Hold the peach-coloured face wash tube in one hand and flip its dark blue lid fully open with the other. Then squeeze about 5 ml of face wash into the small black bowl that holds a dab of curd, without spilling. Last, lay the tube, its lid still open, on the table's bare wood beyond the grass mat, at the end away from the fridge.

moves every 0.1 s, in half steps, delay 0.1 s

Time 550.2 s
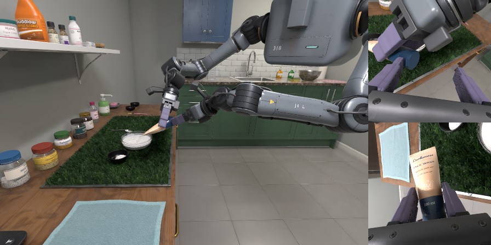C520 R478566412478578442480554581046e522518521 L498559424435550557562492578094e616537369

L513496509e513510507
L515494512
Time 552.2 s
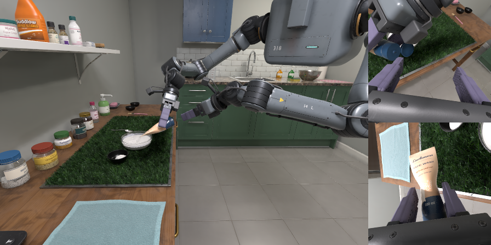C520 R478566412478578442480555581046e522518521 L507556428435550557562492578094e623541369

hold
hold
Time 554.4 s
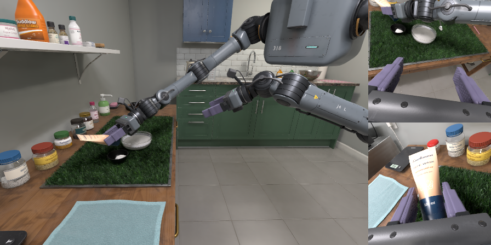C520 R426575399433539437436512576047e520519496 L523548416422551536537492592094e644546368

R494522499504502523500
R496514500502500514500
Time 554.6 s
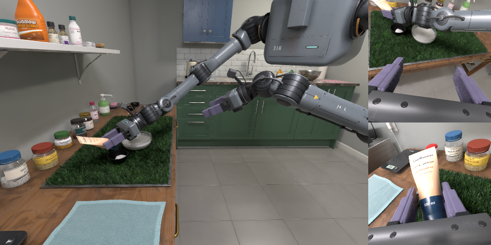C520 R425577399429534438436506576047e522521491 L523548416422551536537492592094e644546368

R500510500503500508500
hold
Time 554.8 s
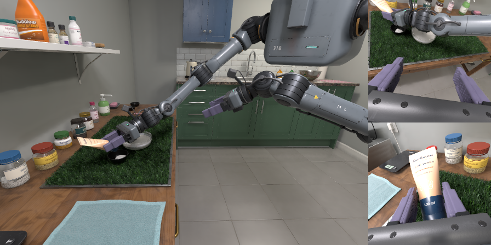C520 R425579399427530438436501576047e523522488 L523548416422551536537492592094e644546368

R500502500500500502500
hold
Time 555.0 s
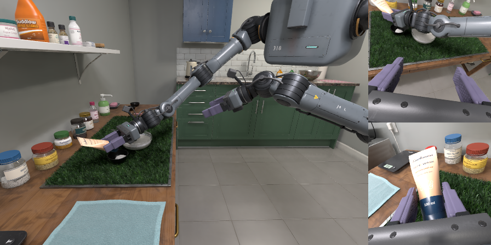C520 R425580399427529439436500577047e524522488 L523548417422551536537491592094e644546368

R500498498
R500498500500500500492
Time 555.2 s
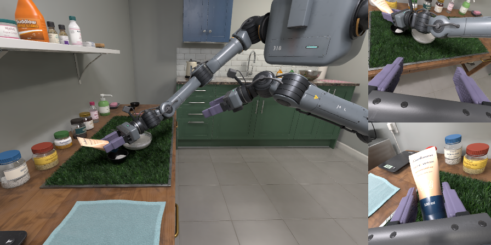C520 R425580399427529438436500577047e524523487 L523548416422551536537491592094e644546368

hold
R500500500
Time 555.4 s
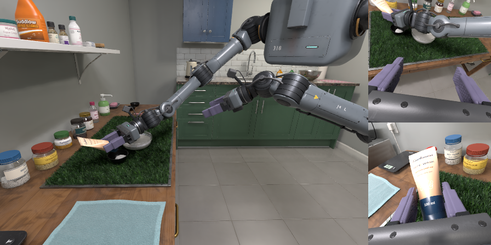C520 R425579399427529438436500577047e524522487 L523548416422551536537491592094e644546368

hold
hold
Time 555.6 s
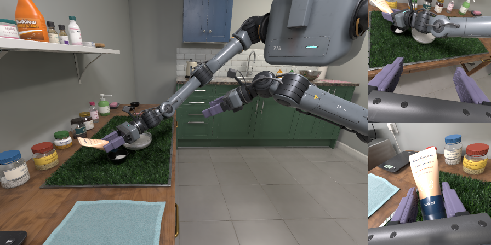C520 R425580399427529438436500577046e524522487 L523548416422551536537491592094e644546368

hold
hold
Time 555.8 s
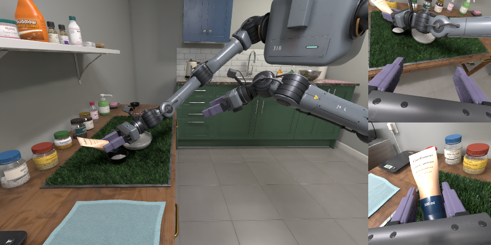C520 R425580398427529438436500577046e524522487 L523548416422551536537491592094e644546368

hold
hold
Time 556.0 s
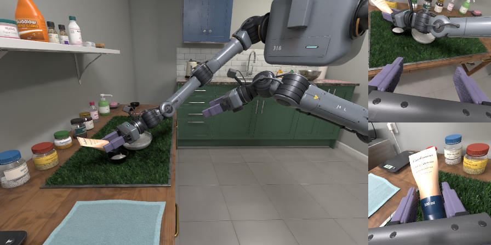C520 R425580398427529438436500577046e524522487 L523548416422551536537491592094e644546368

hold
hold
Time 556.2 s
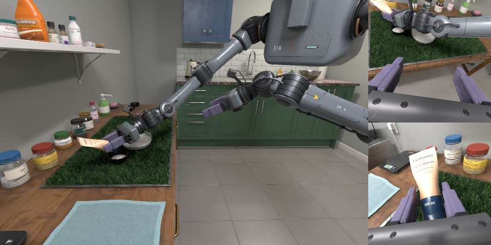C520 R425580398427529438436500577046e524522487 L523548416422551536537491592094e644546368

hold
hold
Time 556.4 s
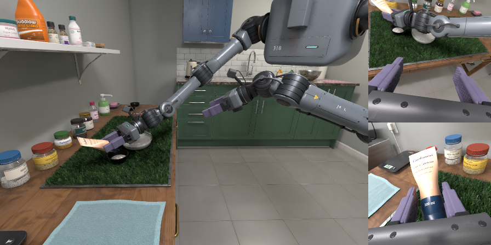C520 R425580398427529438436500577046e524522487 L523548416422551536537491592094e644546368

hold
hold
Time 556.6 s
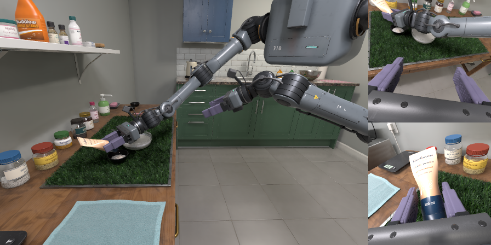C520 R425580398427529438436500577046e524522487 L523548416422551536537491592094e644546368

hold
hold
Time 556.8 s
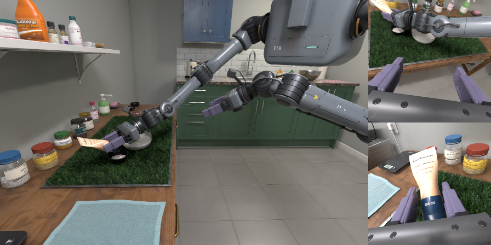C520 R425580398427529438436500577046e524522487 L523548416422551536537491592094e644546368

hold
hold
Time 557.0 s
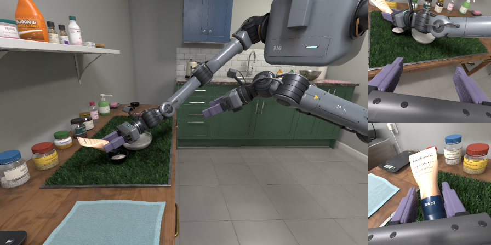C520 R425580398427529438436500577046e524522487 L523548416422551536537491592094e644546368

hold
hold
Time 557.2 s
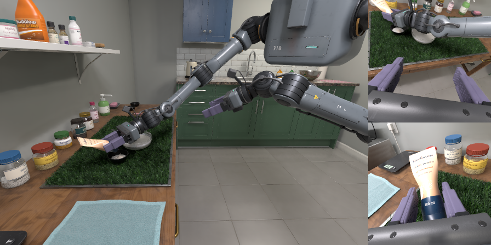C520 R425580398427529438436500577046e524522487 L523548416422551536537491592094e644546368

hold
hold
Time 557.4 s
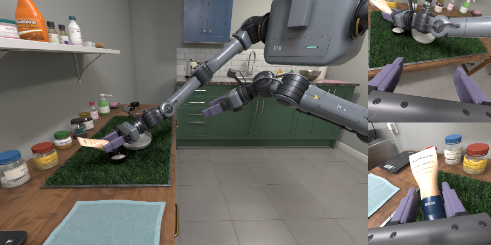C520 R425580398427529438436500577046e524522487 L523548416422551536537491592094e644546368

hold
hold
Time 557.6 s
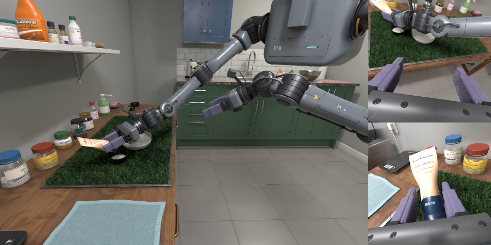C520 R425580398427529438436500577046e524522487 L523548416422551536537491592094e644546368

hold
hold
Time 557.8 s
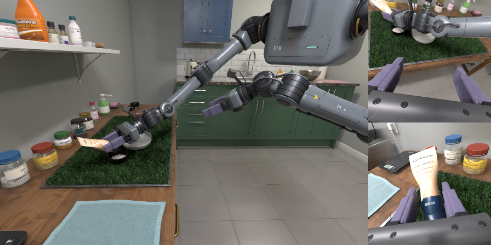C520 R425580398427529438436500577046e524522487 L523548416422551536537491592094e644546368

hold
R500500500500500500508
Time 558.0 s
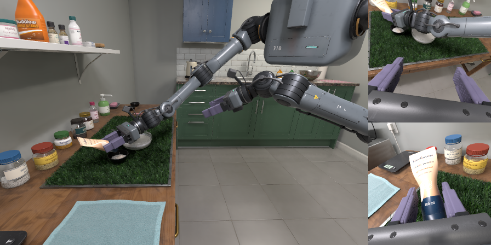C520 R425580398427529438436500577046e524522487 L523548416422551536537491592094e644546368

hold
hold
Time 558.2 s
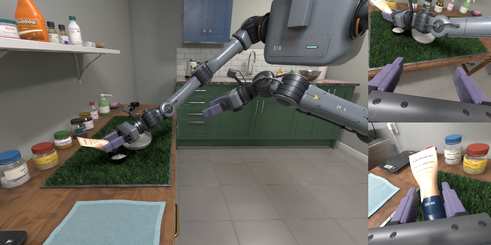C520 R425580398427529438436500577046e524522487 L523548416422551536537491592094e644546368

hold
hold
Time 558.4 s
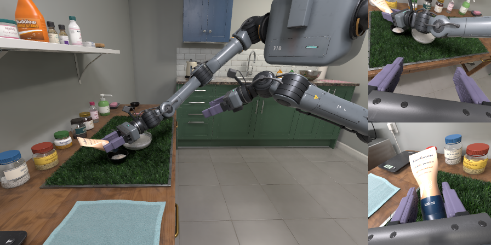C520 R425580398427529438436500577047e524522487 L523548416422551536537491592094e644546368

hold
R500500500500500500508
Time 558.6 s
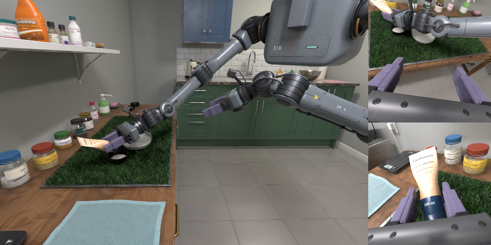C520 R425580398427529438436500577047e524522487 L523548416422551536537491592094e644546368

hold
hold
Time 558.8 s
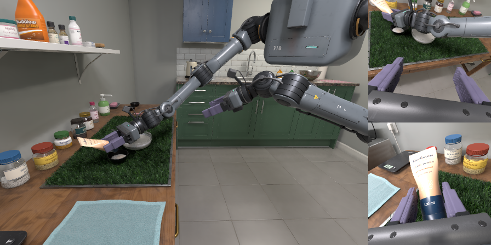C520 R425580398427529438436500577047e524522487 L523548416422551536537491592094e644546368

hold
hold
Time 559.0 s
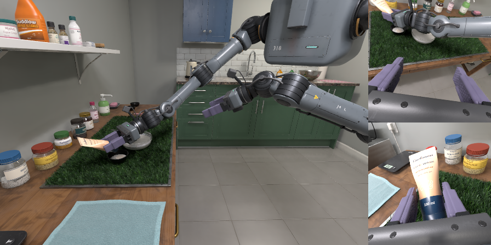C520 R425580398427529438436500577047e524522487 L523548416422551536537491592094e644546368

hold
R500494502500502498500
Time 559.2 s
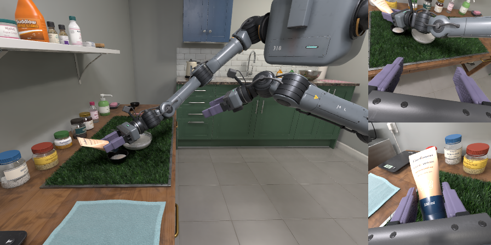C520 R425580398427529438436500577047e524522487 L523548416422551536537491592094e644546368

R499486506501504494500
R500476518501508490500
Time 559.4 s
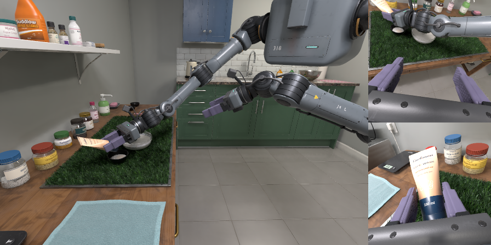C520 R425579399427530439436501577047e523522488 L523548416422551536537491592094e644546368

R502468534503512488500
R508464561503514486500
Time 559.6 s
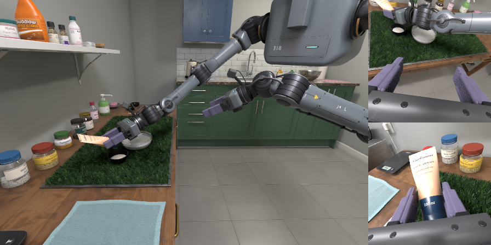C520 R425576401426534442439503580047e522522493 L523548416422551536537492592094e644546368

R511464584504514484500
R512468596504512484500
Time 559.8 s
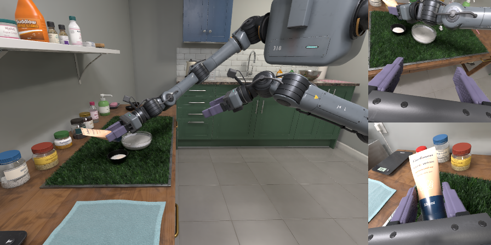C520 R426572409424539447444505583047e521521502 L523548416422551536537492592094e644546368

R513472602501512486500
R515478604501512488500e514482594
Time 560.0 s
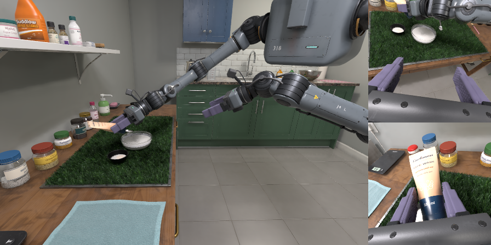C520 R427569417424543450447506585047e521519513 L523548417422550536537491592094e644546368

R515484606503512490500
R515486606503510490500
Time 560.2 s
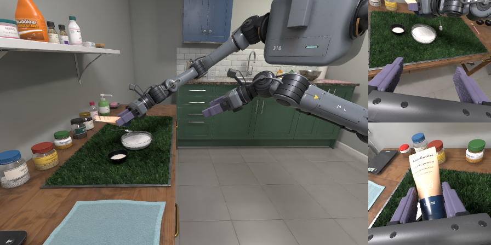C520 R429566431424547455453508588047e522517524 L523548417422550536537491592094e644546368

R513486608501510490500
R513490608501510490500
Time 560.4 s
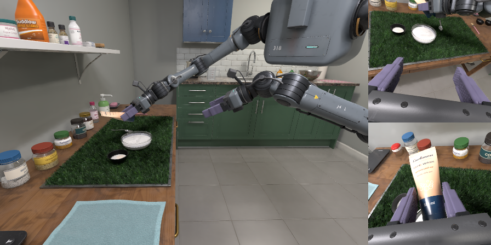C520 R431564443424550458457509590047e524513534 L523548416422551536537491592094e644546368

R515492608501510490500
R515494608503510492500
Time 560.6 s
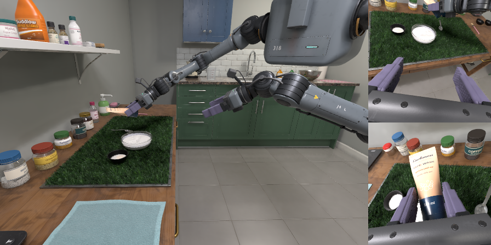C520 R432563455425553462460510591047e526508543 L523548417422550536537491592094e644546368

R515494608503510492500
R515496606501510492500
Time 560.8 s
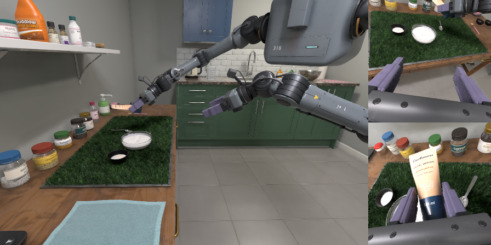C520 R434563467425556465464510593047e528502551 L523548416422550536537491592094e644546368

R515498608501510492500
R515500608503510492500
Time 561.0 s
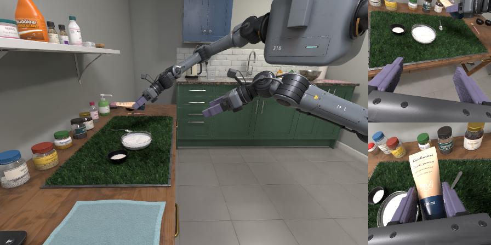C520 R436562479425558468468511594047e530495557 L523548416422550536537491592094e644546368

R515500606503510492500
R515502606503510494500
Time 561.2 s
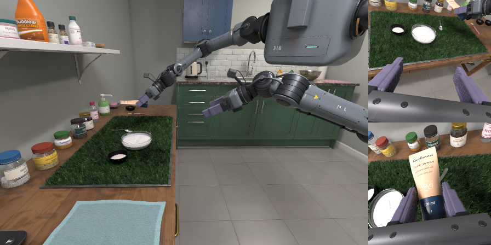C520 R437562491426561472472511595047e532487563 L523548416422551536537491592094e644546368

R515506608503508494500
R517508608501508492500
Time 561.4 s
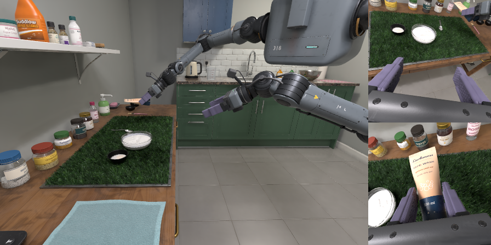C520 R439563503426563475476510596047e534478566 L523548416422550536537491592094e644546368

R515506608503510492500
R515510608503512494500
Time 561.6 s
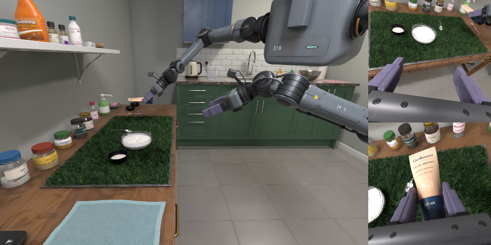C520 R441563515428565477479511597047e535470568 L523548416422550536537491592094e644546368

R517512608503512494500
R517514606503510492500
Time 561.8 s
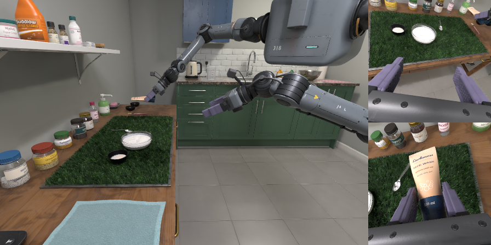C520 R442564524428566480483510598047e536464569 L523548416422550536537491592094e644546368

R515516606503510492500
R515520606503512494500
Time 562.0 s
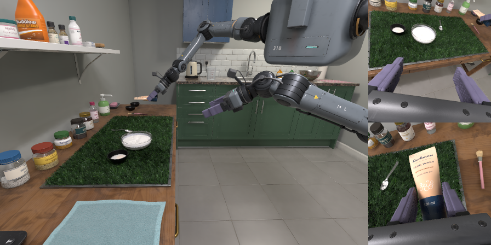C520 R444566539429569485488510599047e537459569 L523548416422550536537491592094e644546368

R517522606503512494500
R517526604503512494500
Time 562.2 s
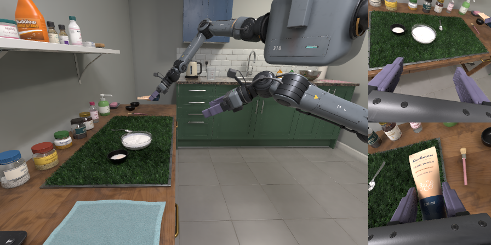C520 R445568548430570488492509599047e537457569 L523548416422550536537491592094e644546368

R515530604505512492500
R515536602505512492500
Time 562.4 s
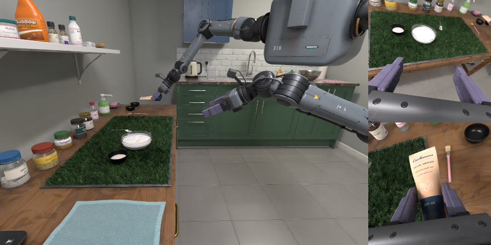C520 R447572562432573492497508600047e537457569 L523548416422551536537491592094e644546368

R515540600503514492500
R516546594503516492500
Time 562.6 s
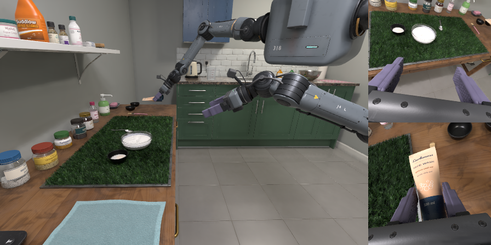C520 R449576573434575496502507600047e537460569 L523548416422551536537491592094e644546368

R515552588505516492500
R512558574505516494500
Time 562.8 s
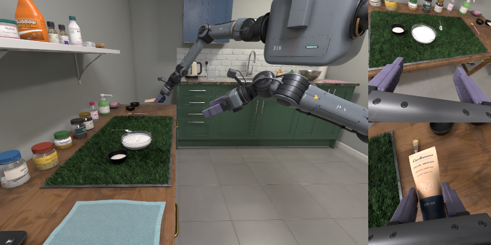C520 R450581584436577501508506600047e537464569 L523548417422551536537491592094e644546368

R512560560505516494500
R507558543505514494500
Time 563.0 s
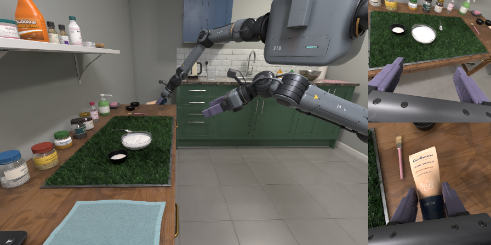C520 R451586590437578505513504599047e538471570 L523548417422551536537491592094e644546368

R505552529505512494500
R502544516502510496500
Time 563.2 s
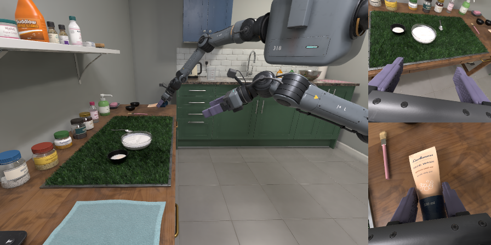C520 R452594596440580510519502598047e538478569 L523548416422551536537491592094e644546368

R501534508502506496500
R502524504502504498500
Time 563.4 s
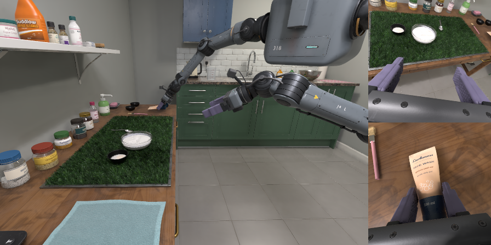C520 R453598597441580512522501598047e538484568 L523548416422551536537492592094e644546368

R500514502
R500506500500502500500
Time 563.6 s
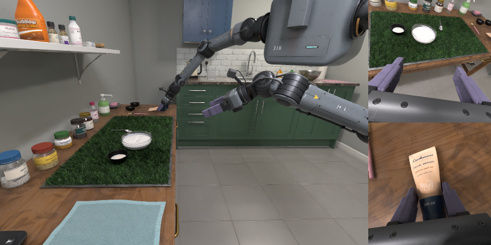C520 R453601598442580514524500597047e538487567 L523548416422551536537492592094e644546368

hold
hold
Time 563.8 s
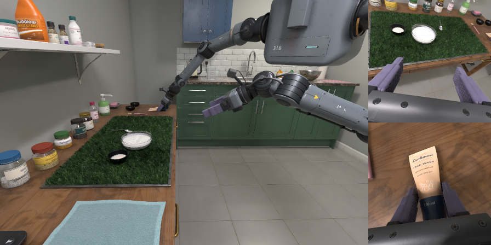C520 R453601598442580514524500597047e538488567 L523548417422551536537491592094e644546368

R500500500500500500525
hold
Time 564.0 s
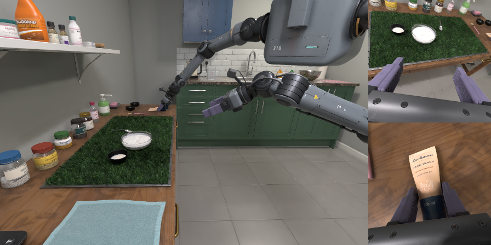C520 R453601598442580515524500597047e538488567 L523548417422551536537491592094e644546368

hold
hold
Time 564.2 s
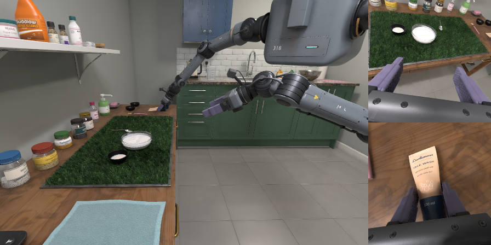C520 R453601598442580515524500597047e538488567 L523548416422551536537491592094e644546368

hold
hold
